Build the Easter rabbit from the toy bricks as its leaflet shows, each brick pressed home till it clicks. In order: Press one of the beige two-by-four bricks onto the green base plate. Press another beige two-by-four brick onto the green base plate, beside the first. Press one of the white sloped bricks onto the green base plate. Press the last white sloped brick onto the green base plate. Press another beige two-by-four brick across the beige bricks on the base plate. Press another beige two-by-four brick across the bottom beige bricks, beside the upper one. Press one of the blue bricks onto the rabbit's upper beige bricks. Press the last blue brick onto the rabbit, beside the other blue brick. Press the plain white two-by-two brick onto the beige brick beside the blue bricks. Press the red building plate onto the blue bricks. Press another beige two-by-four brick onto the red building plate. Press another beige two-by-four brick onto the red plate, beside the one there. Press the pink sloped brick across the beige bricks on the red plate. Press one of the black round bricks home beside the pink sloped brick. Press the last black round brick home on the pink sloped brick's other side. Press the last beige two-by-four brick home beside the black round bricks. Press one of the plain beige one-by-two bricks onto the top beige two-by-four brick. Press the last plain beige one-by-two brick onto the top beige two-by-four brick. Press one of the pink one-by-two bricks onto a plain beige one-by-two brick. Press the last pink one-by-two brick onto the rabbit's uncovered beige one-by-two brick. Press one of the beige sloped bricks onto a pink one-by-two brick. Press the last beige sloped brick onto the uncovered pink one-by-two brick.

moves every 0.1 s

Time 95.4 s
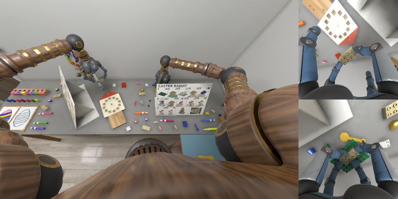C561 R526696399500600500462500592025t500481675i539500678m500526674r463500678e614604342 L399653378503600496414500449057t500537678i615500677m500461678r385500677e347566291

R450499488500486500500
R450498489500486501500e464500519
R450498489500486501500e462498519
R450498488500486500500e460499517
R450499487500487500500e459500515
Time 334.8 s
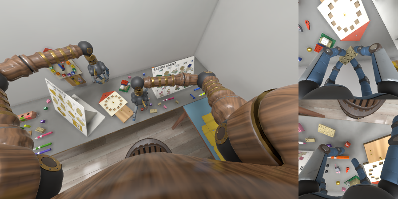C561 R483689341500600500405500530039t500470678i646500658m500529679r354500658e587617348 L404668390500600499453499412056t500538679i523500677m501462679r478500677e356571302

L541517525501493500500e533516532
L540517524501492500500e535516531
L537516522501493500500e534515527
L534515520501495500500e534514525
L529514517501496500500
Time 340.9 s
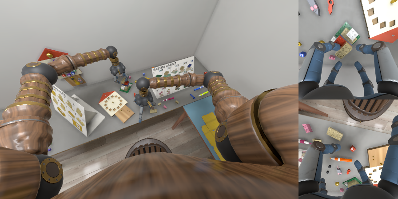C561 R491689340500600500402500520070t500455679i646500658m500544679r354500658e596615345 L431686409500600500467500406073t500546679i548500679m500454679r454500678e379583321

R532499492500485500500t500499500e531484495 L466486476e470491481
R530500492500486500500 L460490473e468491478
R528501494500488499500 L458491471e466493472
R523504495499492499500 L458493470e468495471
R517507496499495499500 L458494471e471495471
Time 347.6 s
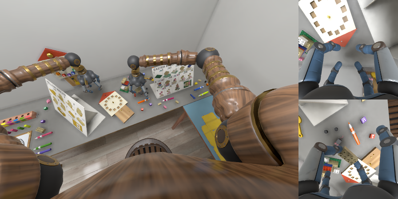C561 R475677374501600499428500431057t500462678i616500677m500538678r384500677e576589361 L382675374500600500467500406073t500546679i546500679m500454679r454500678e343573282

R471495533501483501500e464494506
R471497534501484501500e463496504
R471500533501484501500e459498503
R471503532501483501500e457499501
R473504531501484501500e459502498
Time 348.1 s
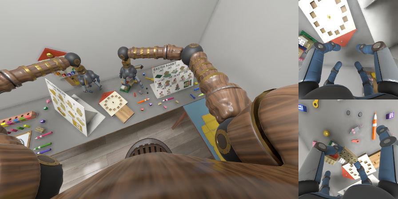C561 R457677393501600498454499411057t500462678i616500677m500538678r384500677e555586363 L382675374500600500467500406073t500546679i546500679m500454679r454500678e343572282

R475505528501486501500e460503496
R479506525502490500500e460503495
R482506522502493500500e462502494
R486508517
R490510512501499501500
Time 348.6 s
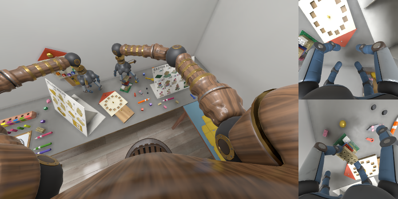C561 R445681406501600498471499404057t500462678i616500677m500538678r384500677e535587360 L383675374500600500467500406073t500546679i546500679m500454679r454500678e343572282

R496512506
R501512501
hold
R502501499
R502499499501500500500
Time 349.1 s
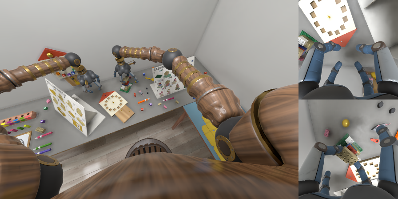C561 R443685408501600499471499404057t500462678i616500677m500538678r384500677e532590358 L383675374500600500467500406073t500546679i546500679m500454679r454500678e343572282

hold
R501499499
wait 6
R501498498
hold
hold
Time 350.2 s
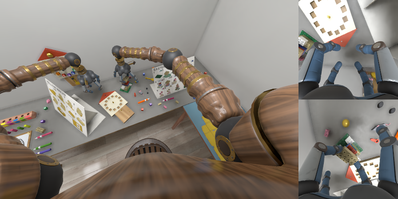C561 R443685408501600499472500404057t500462678i616500677m500538678r384500677e532590358 L383675374500600500467500406073t500546679i546500679m500454679r454500678e343573282

hold
R505501496500501501500
R508504494501502501500
R506508496501503501500
R502510498
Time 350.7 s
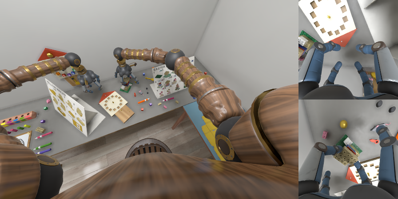C561 R445688407500600500468500405057t500462678i616500677m500538678r384500677e535591359 L383675374500600500467500406073t500546679i546500679m500454679r454500678e343573282

R499510499500501501500
R498507499
R500504499
R501502499
R502501499
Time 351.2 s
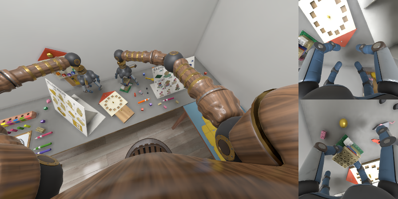C561 R444692407499600500468500405057t500462678i616500677m500538678r384500677e534594358 L383675374500600500467500406073t500546679i546500679m500454679r454500678e343573282

R502502499
R502504499
R501506499
R502509499
R502511498
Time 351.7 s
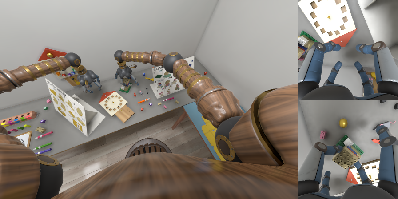C561 R444693407498600500468500405056t500462678i616500677m500538678r384500677e534595358 L383675374500600500467500406073t500546679i546500679m500454679r454500678e343573283

R502512498
R502511498
hold
R502511498
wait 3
R502505498
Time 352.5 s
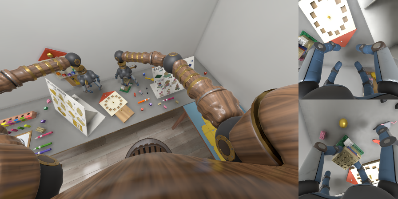C561 R444693408498600500468500405056t500463677i616500677m501538677r384500677e533595358 L382675375500600500467500406073t500546679i546500679m500454679r454500678e343573283

R502500498t500521491i499500500m499469486e497497500 L501499500
R502500498t500507497m500489496
R502500498t500500499i501500500m501500500
Rt500499500i501500500m500501500
Rt500499500m500501500
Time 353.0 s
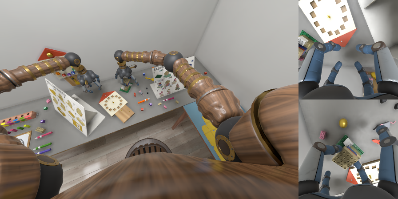C561 R444693407499600500468500405061t500460678i617500677m500540678r384500677e534594358 L383675374500600500467500406073t500546679i546500679m500454679r454500678e343572282

Rt500499500m500502500
Rt500498500m500502500
Rm500502500
hold
Rt500498500i513500493m500502500r487500493
Ri517500490m500502501r479500488
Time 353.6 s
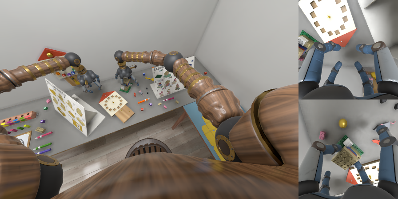C561 R444693407499600500468500405066t500457678i619500676m500543678r381500675e534594358 L383675374500600500467500406073t500546679i546500679m500454679r454500678e343572282

Rt500498501i521500487m500502501r480500488
Rt500498501i516500489r484500489
Ri512500491m500501500r490500492
R501498499r493500494 L502499500
R501492499i504500497 L509499501
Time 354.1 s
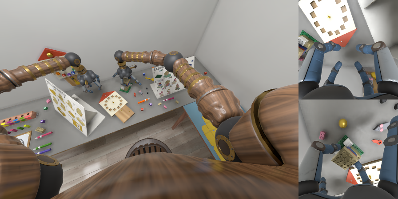C561 R444693407499600500468500405071t500455679i643500660m500545679r357500659e534594358 L383675374500600500467500406073t500546679i546500679m500454679r454500678e343572282

R502485498 L517499502
R507480495r499500499 L523499503
R513479489 L525499504e510501516
R521482481 L524499504
R529486474r499500500 L521499503
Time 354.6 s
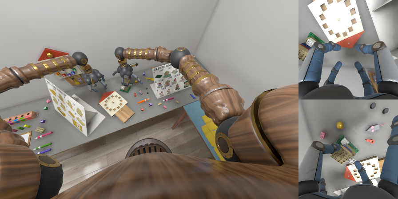C561 R448684403499600501468500405071t500455679i645500658m500545679r355500658e545589361 L393675376500600500467500406073t500546679i546500679m500454679r454500678e347573288

R534490470e541497504 L517499502
R536492467e542496502 L513498501
R537493466499500499500e540496500 L508499500
R538493466
R537494467
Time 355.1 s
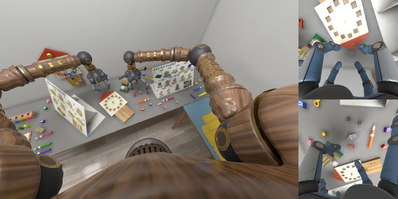C561 R469679385499600502468501405071t500455679i646500658m500545679r354500657e570587362 L399675378500600500467500406073t500546679i546500679m500454679r454500678e348574291

R537495468
R534496470e532498494
R531496472
R528497475
R525497478
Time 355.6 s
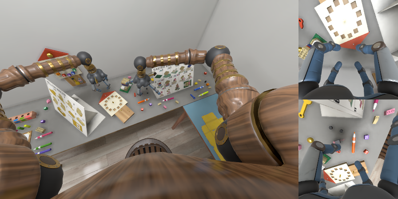C561 R487677370499600501468501405071t500455679i646500658m500545679r354500657e590586359 L399675378500600500467500406073t500546679i546500679m500454679r454500678e348574291

R521497481
R518497484499500499500
R515498487
R512499489
R507499493
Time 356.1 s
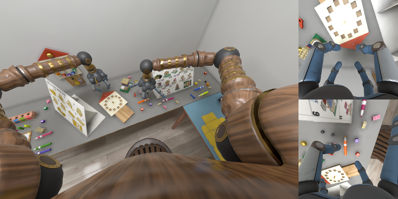C561 R496676362500600501468500405071t500455679i646500658m500545679r354500657e599586356 L399675378500600500467500406073t500546679i546500679m500454679r454500678e348574291

hold
hold
hold
hold
hold
R500500499
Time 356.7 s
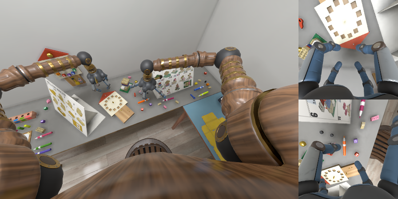C561 R497675361500600500468500405071t500455679i646500658m500545679r354500657e599586356 L399675378500600500467500406073t500546679i546500679m500454679r454500678e348574291

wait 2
R501499500
hold
B500501500
B498506497
B495517492
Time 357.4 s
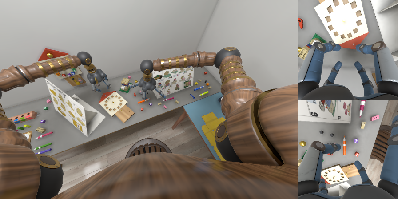C561 R496676361500600500468500405071t500455679i646500658m500545679r354500657e598586355 L399675378500600500467500406073t500546679i546500679m500454679r454500678e347574291

R499499498 B492529486
B489539482
B486547479
B485553476
B485556473
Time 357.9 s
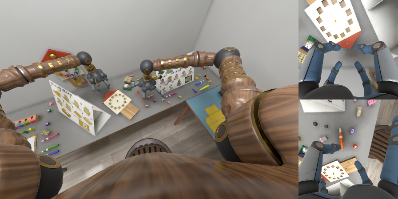C561 R496675361500600500468500405071t500455679i646500658m500545679r354500657e599586356 L399675378500600500467500406073t500546679i546500679m500454679r454500678e348574291

B485557473
B485555474
L501499500 B486550476
B488542479
B491533484
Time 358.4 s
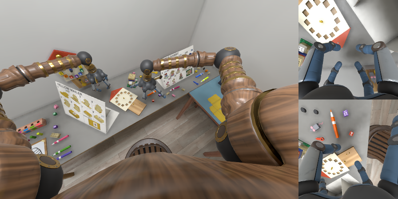C561 R497676362500600500468500405071t500455679i646500658m500545679r354500657e599586354 L399676378500600500467500406073t500546679i546500679m500454679r454500678e348574292

B493523489
B496512494
hold
hold
hold
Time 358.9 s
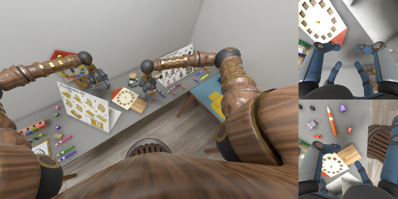C561 R497676362500600500468500405071t500455679i646500658m500545679r354500657e600586356 L399675378500600500467500406073t500546679i546500679m500454679r454500678e349574292

hold
hold
Lt500501500i501500501m500499500r499500501
L501499499t500511503i514500503m500489503r486500503
Lt500527505i542500506m500468505r458500506
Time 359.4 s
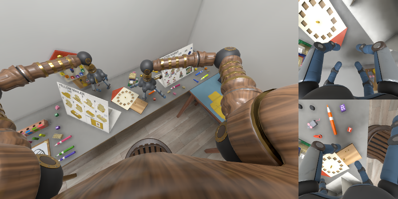C561 R496676362500600500468500405071t500455679i646500658m500545679r354500657e599586356 L399675378500600500467500406078t500549680i550500680m500451680r451500680e348574292

Lt500547503i571500494m500453502r429500494
Lt500548497i574500482m500451497r426501482
Li549500481m500466495
Lt500517496i523500487r476500486
Lt500509498i516500488r485500489
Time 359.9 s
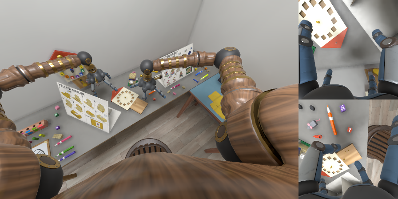C561 R496676362500600500468500405071t500455679i646500658m500545679r354500657e599586356 L399675378500600500467500406195t500607680i635500667m500392680r365500666e348574291

Lt500505499r489500492
Lt500501500
L501494499t500488500m500504499r497500498
L501485499t500486500m500510499
L501476499500499500500t500488500m500511500
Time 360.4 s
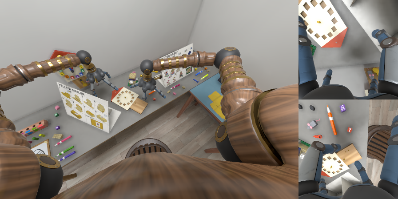C561 R496676361500600500468500405071t500455679i646500658m500545679r354500657e599586356 L399672378500600500467500406185t500601679i646500658m500396679r355500658e348572291

L501469499500497500500t500493500m500512500e500483502
L501461499500495500500t500495500m500512500
L500454498499492500500t500495500m500512500
Re499502500 L496452494499489500500t500494500m500512500e497476496
L489453489499488500500t500493500m500512500e494473489
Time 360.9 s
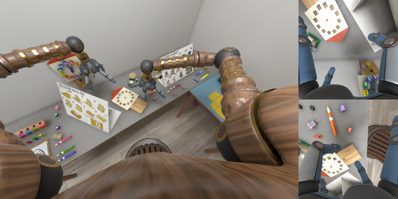C561 R496676361500600500468500405071t500455679i646500658m500545679r354500657e599586356 L399653377500600500477500403159t500592679i646500658m500413679r356500659e346560288

L480460481499487500500t500493500m500512500e489479480
R501499499 L471471473499487500500t500492500m500512500e485485471
L465482468499487499500t500492500m500512500e483490465
L462491466498487499500t500492500m500512500e484495464
L460496467498488500500t500492500m500512500e486495464
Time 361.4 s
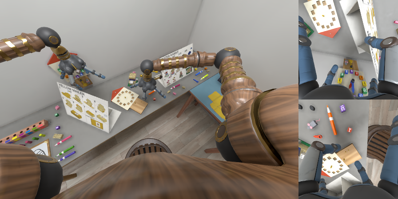C561 R497676362500600500468500405071t500455679i646500658m500545679r354500657e599586356 L382637362501600499505499400125t500578679i646500658m500433679r356500659e337551270

L460499467499488500500t500491500m500512500e487498462
L459498469499487500500t500491500m500512500e489498463
L458498472499487501500t500489500m500512500e492498468
L456498476499487501500t500488500m500512500e494499472
L454497480498487501500t500488500m500512500e496498477
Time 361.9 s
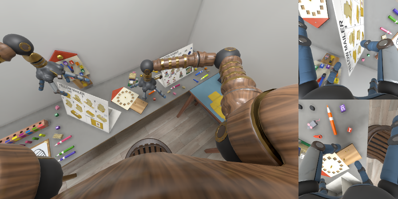C561 R497676362500600500468500405071t500455679i646500658m500545679r354500657e599586356 L358636346501600498529497404091t500562679i646500658m500451679r356500659e331549248

L452496483498487501500t500487500m500512500e497499480
L451496487499487501500t500487500m500512500e498501486
L451496491499487501500t500487500m500506500e499500492
L451498493499487501500t500487500m500506500e499503495
L450500494499487501500t500487500e500503500
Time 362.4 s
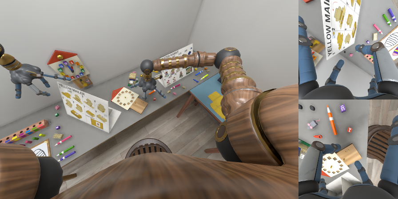C561 R497676362500600500468500405071t500455679i646500658m500545679r354500657e600586356 L330635339502600495552495415056t500541679i646500658m500465679r356500659e330549239

L450503495499487501500t500497499m500506498e500505505
L450505498499488502500t500490495i497500502m500518492r501500501e500509509
L451508499499488502500t500497499i500500499m500502499r498500498e500511515
L453514500500487502500t500490497i498500501m500509496r501500500e501513516
L456521501500487502500t500486494i493500505m500515492r504500503e502516518
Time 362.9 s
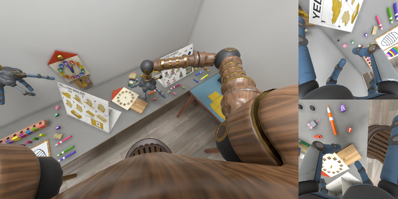C561 R497676362500600500468500405071t500455679i646500658m500545679r354500657e600586356 L302640338503600494572494431034t500530677i644500659m500476676r357500660e330554242

L464530501499488502500t500503502i502500499m500492503r497500497
L472539501499488502500t500508504r495500496
L482546501500490502500t500509505i505500496r495500496
L490548500500493502500r495500496e504529516
L496548500500496502500r496500496e505526515
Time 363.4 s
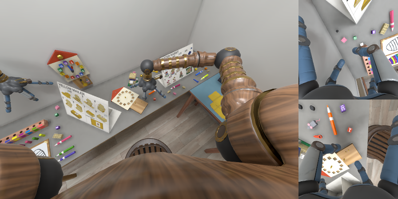C561 R497675362500600500468500405071t500455679i646500658m500545679r354500657e600586356 L287662338503600493585493447043t500532679i646500658m500469678r357500661e332568251

L501544500
L503541500r496500497
L502536500r495500496
L502531500r497500497
L502526499e505515512
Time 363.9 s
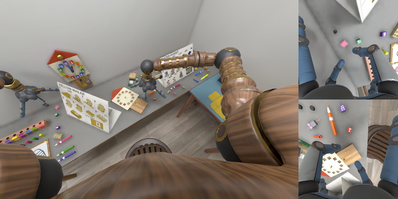C561 R497676362500600500468500405071t500455679i646500658m500545679r354500657e600586356 L287684338503600493585494448044t500532679i646500657m500468678r354500658e334582256

L502522499
L501516499r497500497
L502511499
hold
hold
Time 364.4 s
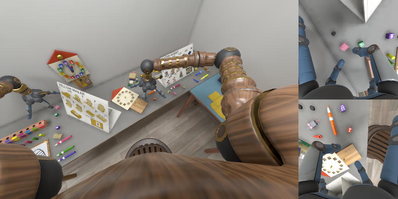C561 R497675362500600500468500405071t500455679i646500658m500545679r354500657e600586356 L287693338502600493585494448044t500532679i646500657m500468678r357500660e335586258

L501498499
L501499499
hold
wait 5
L503498500
hold
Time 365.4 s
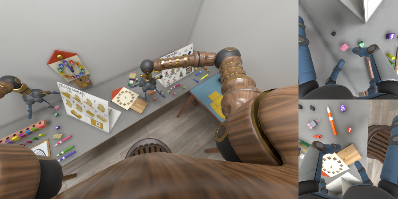C561 R497675362500600500468500405071t500455679i646500658m500545679r354500657e600586356 L287693338502600493585494448044t500532679i646500657m500468678r357500660e335586258

hold
hold
L503503505502500501500
L505508510504501501500
L505517508505502501500
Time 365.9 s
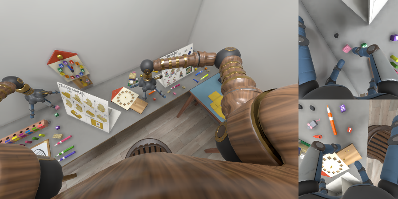C561 R497675362500600500468500405071t500455679i646500658m500545679r354500657e600586356 L288696341501600497585497447044t500532679i646500657m500468678r357500660e336587258

L503523504505502502500
L502523500
L501520499501501501500e507513510
L501515500e507509512
L502511499
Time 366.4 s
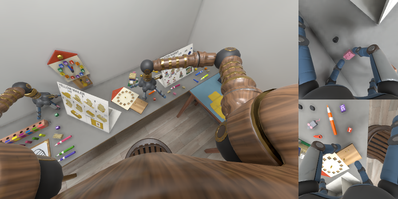C561 R497676362500600500468500405071t500455679i646500658m500545679r354500657e600586356 L288707342500600500584500445044t500532679i646500657m500468678r357500660e338595260

L501505498
hold
L501498499
Lt500494500m500505500r497500498
Lt500489500m500510500
Lt500488500m500511500
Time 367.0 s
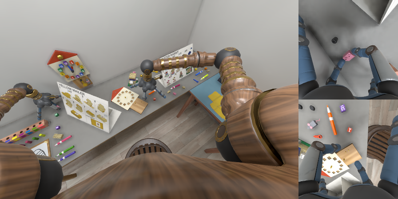C561 R497676362500600500468500405071t500455679i646500658m500545679r354500657e600586356 L288709342499600500584500445034t500526679i646500657m500472679r355500659e339596260

Lt500497498i499500501m500505498r499500499
Lt500489493i495500504m500517490r504500504
Lt500479486i493500506m500531480r508500506
Lt500473483i492500506m500537475
Li492500506r508500506
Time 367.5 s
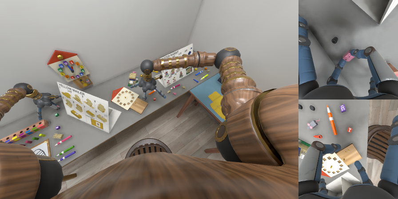C561 R497676362500600500468500405071t500455679i646500658m500545679r354500657e600586356 L288709342499600500584500445025t500522678i640500663m500477677r362500664e339596260

Li492500506r508500506
L501500499i492500505r508500505
L501501499i492500505r508500505
Li492500505r508500505
Li492500505r508500505
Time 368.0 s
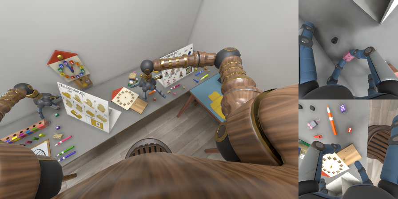C561 R497676362500600500468500405071t500455679i646500658m500545679r354500657e600586356 L288710342499600500584500445025t500521677i627500671m500477677r373500671e339596260

Li491500505r509500505
hold
Li494500503r505500502
Li496500502r504500502
hold
